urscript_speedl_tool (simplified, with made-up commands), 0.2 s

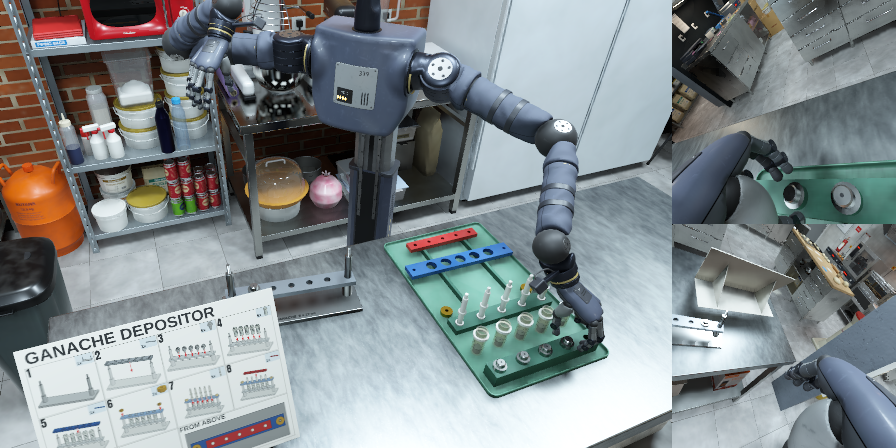R -287 512 1201, 0 100 0, -40 0 -92, 96, tips 15 -12 123, 21 106 124, 4 106 125, -13 107 122, -28 104 102. L 537 852 727, 0 100 0, -78 0 63, 41, tips 15 -19 124, 24 -75 125, 6 -74 126, -10 -40 66, -21 -39 60. Base. Camera 914, 1 60 80, 100 -2 0

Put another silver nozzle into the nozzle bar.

right: speedl(in_tool([0.000, 0.000, 0.000, 0.00, 0.00, 0.00]), a=5)
right: rq_move(0)
right: set_thumb([0.000, 0.000, 0.000])
right: set_index([0.000, 0.000, 0.000])
right: set_middle([0.000, 0.000, 0.000])
right: set_ring([0.000, 0.000, 0.000])
right: set_little([0.000, 0.000, 0.000])
left: speedl(in_tool([-0.003, 0.001, 0.040, 0.00, 0.00, 0.00]), a=5)
left: rq_move(161)
left: set_thumb([0.000, -0.005, 0.000])
left: set_index([0.000, 0.010, 0.000])
left: set_middle([0.000, 0.006, 0.000])
left: set_ring([-0.005, 0.000, -0.001])
left: set_little([0.000, 0.000, 0.000])
set_base([0.000, 0.000, 0.00])
